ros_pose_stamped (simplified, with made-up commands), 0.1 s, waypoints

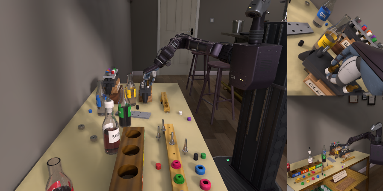R 543 -219 907, 9 0 -100, 99 -13 8, 11, tips 11 23 104, 14 57 106, 6 36 59, -8 34 51, -18 33 46. Base. Camera 870 830 1245, -26 -90 -35, -96 28 -1
pose: {position: {x: 0.5426, y: -0.2188, z: 0.9068}, orientation: {x: 0.752, y: 0.658, z: 0.034, w: 0.027}}
gripper: {position: 0.0110}
thumb: {thumb_x: 0.0115, thumb_y: 0.0228, thumb_z: 0.1039}
index: {index_x: 0.0135, index_y: 0.0567, index_z: 0.1056}
middle: {middle_x: 0.0057, middle_y: 0.0361, middle_z: 0.0589}
ring: {ring_x: -0.0081, ring_y: 0.0342, ring_z: 0.0511}
little: {little_x: -0.0182, little_y: 0.0330, little_z: 0.0460}
base: {forward: 0.0000, left: 0.0000, turn_left: 0.000}

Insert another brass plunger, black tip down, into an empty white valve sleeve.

pose: {position: {x: 0.5420, y: -0.2173, z: 0.9331}, orientation: {x: 0.752, y: 0.658, z: 0.034, w: 0.027}}
gripper: {position: 0.0139}
thumb: {thumb_x: 0.0125, thumb_y: 0.0198, thumb_z: 0.1049}
index: {index_x: 0.0125, index_y: 0.0587, index_z: 0.1056}
middle: {middle_x: 0.0057, middle_y: 0.0366, middle_z: 0.0619}
ring: {ring_x: -0.0082, ring_y: 0.0337, ring_z: 0.0525}
little: {little_x: -0.0181, little_y: 0.0335, little_z: 0.0479}
base: {forward: 0.0004, left: -0.0001, turn_left: 0.000}
